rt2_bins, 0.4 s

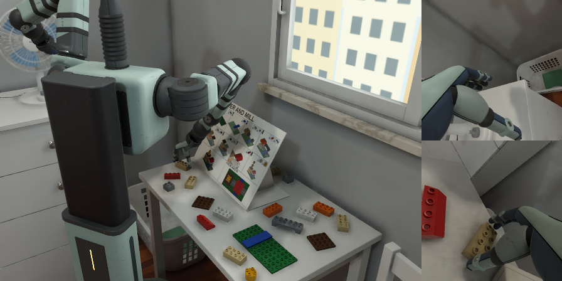R 418 12 27, -1 1 -100, 27 96 1, 68, tips 13 1 106, 20 82 106, 5 81 105, -8 34 55. L 276 429 404, 0 0 -100, -100 0 0, 81, tips 13 10 103, 18 -89 104, 3 -90 105, -11 -90 102. Base. Camera -792 -671 792, 82 38 -43, 41 -91 -1

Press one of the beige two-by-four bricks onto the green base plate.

0 128 128 127 128 128 128 24 128 128 129 128 127 128 128 128 128 127 128 127 128 128 128 128 128 128 0 128 128 128 128 128 128 128 128 128 128 128 128 128 128 128
